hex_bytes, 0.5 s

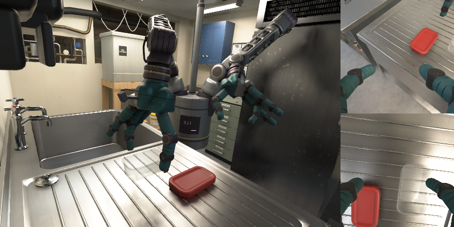R -64 287 544, -10 99 -13, -72 1 69, 143, tips 0 -93 232, 37 164 206, 0 79 234, -37 164 207. L 298 206 755, -16 64 -75, -97 2 22, 99, tips 0 65 231, 37 -161 210, 0 -63 234, -37 -161 210. Camera 407, 2 27 96, 100 -7 0

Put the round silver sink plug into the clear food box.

B97BE28A482C9247097B88008B58008008008008007128018008008008028098007FF800801819800800800800800800800800800800800800
